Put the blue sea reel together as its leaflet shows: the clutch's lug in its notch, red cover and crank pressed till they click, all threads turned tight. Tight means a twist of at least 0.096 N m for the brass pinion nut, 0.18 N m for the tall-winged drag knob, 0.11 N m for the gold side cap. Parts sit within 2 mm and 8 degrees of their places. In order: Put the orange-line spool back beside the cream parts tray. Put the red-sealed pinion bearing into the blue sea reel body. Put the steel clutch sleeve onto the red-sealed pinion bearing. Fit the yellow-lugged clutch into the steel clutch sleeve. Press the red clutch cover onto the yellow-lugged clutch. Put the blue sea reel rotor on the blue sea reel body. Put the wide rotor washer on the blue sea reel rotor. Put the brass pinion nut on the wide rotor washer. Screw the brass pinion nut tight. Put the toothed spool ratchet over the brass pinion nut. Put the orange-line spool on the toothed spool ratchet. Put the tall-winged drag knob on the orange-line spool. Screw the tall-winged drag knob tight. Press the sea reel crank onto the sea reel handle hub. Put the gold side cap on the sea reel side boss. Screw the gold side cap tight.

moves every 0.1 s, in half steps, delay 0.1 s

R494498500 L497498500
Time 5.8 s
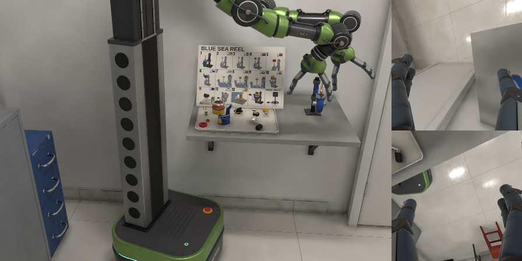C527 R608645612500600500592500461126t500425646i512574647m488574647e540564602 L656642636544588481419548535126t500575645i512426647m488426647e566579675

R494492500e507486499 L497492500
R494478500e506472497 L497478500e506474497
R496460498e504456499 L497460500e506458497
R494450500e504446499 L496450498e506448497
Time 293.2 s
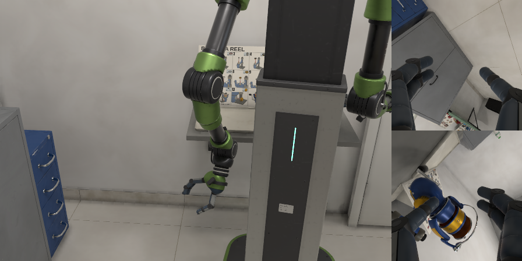C527 R644670652401504516485441421060t500462645i512540646m488540647e642633567 L498735568430571496553547429072t500545645i512456646m488456646e506611547

R501492516t500491501
R502492517
R502494517t500489501
R501498518
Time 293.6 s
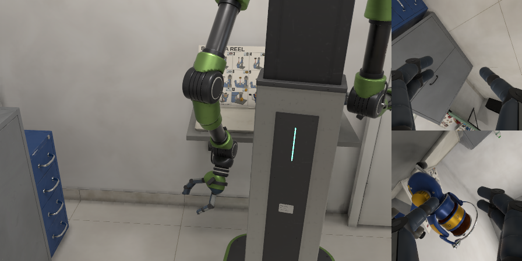C527 R644668654401504516485441421060t500463645i512540646m488540647e642634568 L498735568430571496553547429072t500545645i512456646m488456646e506611547

R501502518t500488500
R500500500t500487500
Rt500485500
Rt500485500
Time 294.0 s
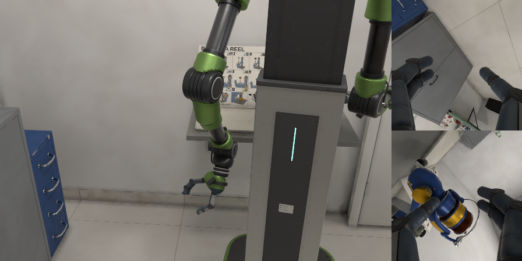C527 R644667655401503516485441421061t500462646i512540646m488540647e642634568 L498735568430571496553547429072t500545645i512456646m488456646e506611547

Rt500486500
hold
Rt500487499
Rt500499500i500495500m500495500
R501504501t500510500i500488500m500488500
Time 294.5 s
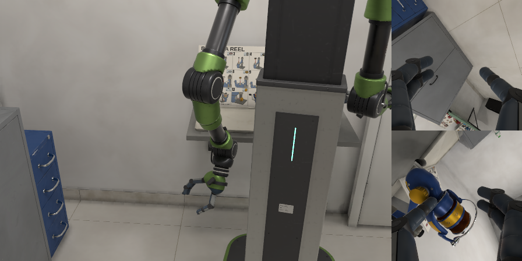C527 R644667654401503516485441420063t500459646i512540646m488540647e642634568 L498735568430572496553547429072t500545645i512456646m488456646e506611547

R507502499t500512500i500488500m500488500
R517500495t500512500i500488500m500488500
R529500493t500505500i500497500m500499500
R541504498499498501500t500510497i500492498m500492498
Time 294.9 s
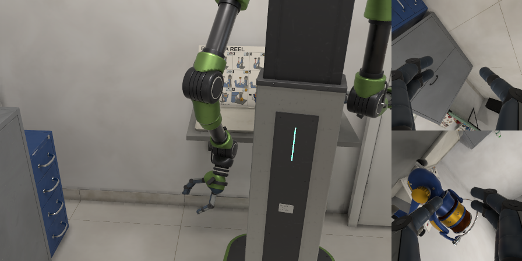C527 R646667654401504516485441421038t500471646i512527646m488527647e643634569 L498735568430571496553547429072t500545645i512456646m488456646e506611547

R546512506494496503500t500504500i500496500m500495500
R536528524486492508500t500509498i500494499m500493499
R522544539480490510500t500519493i500485496m500485495
R513554550474486513500t500503500i500498500m500497500
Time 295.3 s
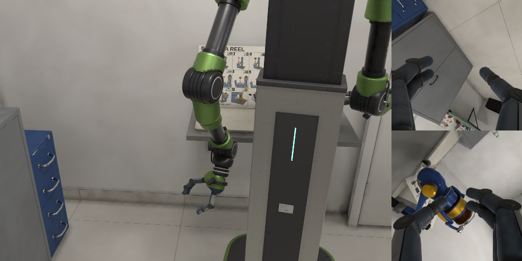C527 R652670656401502514488437423024t500479644i512521646m488521646e650633576 L498735568430572496553547429072t500545645i512456646m488456646e506611547

R506554551474486513500t500494503i500503502m500503502
R502542541480490510500t500489504m500507503
R495526527487494507500
R485514514
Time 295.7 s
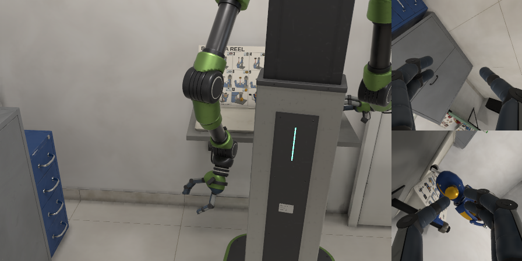C527 R653678664400495507499427432025t500478645i512521647m488520647e659630589 L498735568430571496553547429072t500545645i512456646m488456646e506611547

R476504506
R471500504
R470500503
R473500503
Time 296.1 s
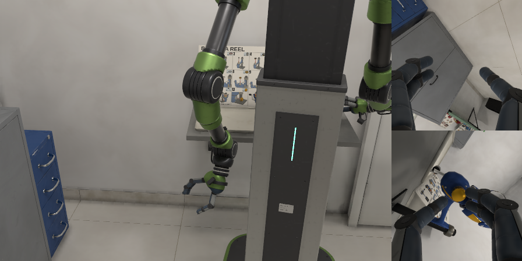C527 R650679665400495506500426433027t500477645i512521647m488521647e658631588 L498735568430571496553547429072t500545645i512456646m488456646e506611547

R477500502
R486500502
hold
hold
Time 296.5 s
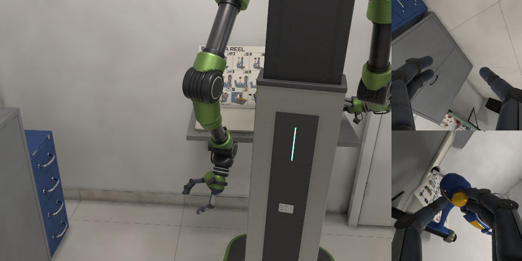C527 R646679666400495506500426433027t500477645i512522647m488522647e657631587 L498735568430571496553547429072t500545645i512456646m488456646e506611547

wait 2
Ri500499499
R499498499t500504501i500499500
Rt500504500
Rt500505500
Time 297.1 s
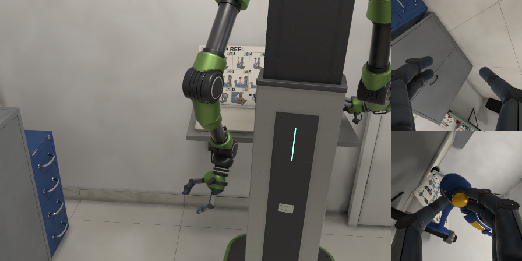C527 R646679665400495506500426433025t500480646i512522647m488522647e656631587 L498735568430571496553547429072t500545645i512456646m488456646e506611547

Rt500506500
hold
Rt500505500
Rt500501499i500498499
Rt500510495i500491497m500491497
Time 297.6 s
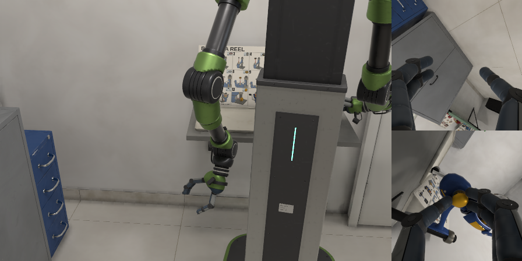C527 R646679665400495506500426433018t500486645i512521646m488521647e656631587 L498735568430571496553547429072t500545645i512456646m488456646e506611547

Rt500519490i500483494m500484494
Rt500525487i500479492m500479492
R500498497
Rt500523488
Rm500481493
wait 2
R500498497490500501500
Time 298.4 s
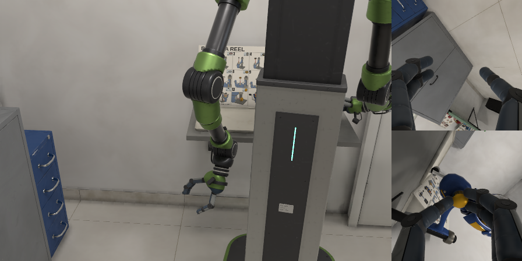C527 R646679665400495506500426433015t500487644i512519646m488519646e656631587 L498735568430571496553547429072t500545645i512456646m488456646e506611547

R500498497480500502500
R500498497471500504500
R500498497469500504500
R500498497467500503500
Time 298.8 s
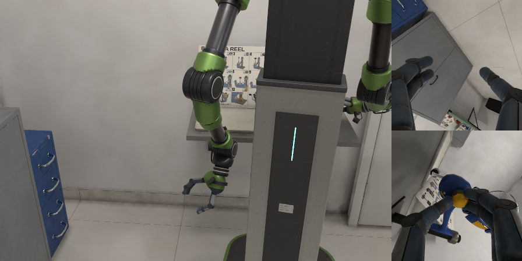C527 R646679665400494507501418443015t500487644i512518646m488519646e656631588 L498735568430571496553547429072t500545645i512456646m488456646e506611547

R501498499470500503500
R501498499477500502500
hold
hold
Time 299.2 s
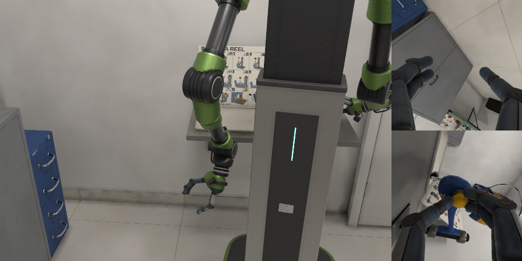C527 R646679665400494508502411455015t500487644i512518646m488519646e657631588 L498735568430571496553547429072t500545645i512456646m488456646e506611547

hold
hold
R501498499491500502500
R501498499483500502500
R501498499476500503500
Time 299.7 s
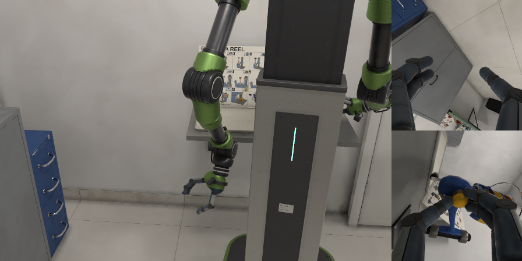C527 R646679665401494508502409459015t500487644i512518646m488519646e657631589 L498735568430571496553547429072t500545645i512456646m488456646e506611547

R501498499476500503500
R501498499481500503500
hold
hold
